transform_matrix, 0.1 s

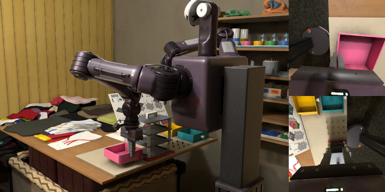R 410 -181 256, -1 0 -100, -100 -1 1, 36. L 359 121 68, 0 0 -100, 100 -8 0, 2. Base. Camera -620 990 554, 71 -69 -17, -70 -72 0
right matrix: 0.010 -1.000 -0.006 0.410 -1.000 -0.010 0.001 -0.181 -0.001 0.006 -1.000 0.256; gripper: 0.036
left matrix: 0.083 0.997 0.000 0.359 0.997 -0.083 -0.005 0.121 -0.005 0.000 -1.000 0.068; gripper: 0.002
base: 0.000 0.000 0.000

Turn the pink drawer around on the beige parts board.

right matrix: 0.010 -1.000 -0.006 0.410 -1.000 -0.010 -0.001 -0.180 0.001 0.006 -1.000 0.256
left matrix: 0.334 0.943 -0.001 0.362 0.943 -0.334 -0.004 0.149 -0.004 0.000 -1.000 0.076; gripper: 0.000
